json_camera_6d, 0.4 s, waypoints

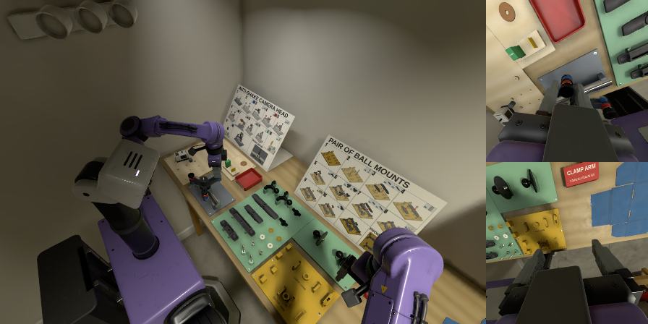R 272 306 514, 2 71 70, 61 55 -57, 94. L -109 41 961, 2 71 70, -1 70 -71, 35. Base. Camera 811, -2 -71 -70
{"right": {"position": [0.272, 0.306, 0.514], "rotation": [0.792, -0.438, 0.424, 0.610, 0.547, -0.573], "gripper": 0.094}, "left": {"position": [-0.109, 0.041, 0.961], "rotation": [1.000, -0.008, -0.019, -0.008, 0.703, -0.711], "gripper": 0.035}, "base": [0.000, 0.000, 0.000]}

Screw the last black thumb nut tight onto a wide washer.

{"right": {"position": [0.272, 0.306, 0.514], "rotation": [0.792, -0.439, 0.424, 0.610, 0.547, -0.573], "gripper": 0.094}, "left": {"position": [-0.108, 0.040, 0.961], "rotation": [0.536, -0.599, 0.595, 0.844, 0.367, -0.391], "gripper": 0.035}, "base": [0.000, 0.000, 0.000]}
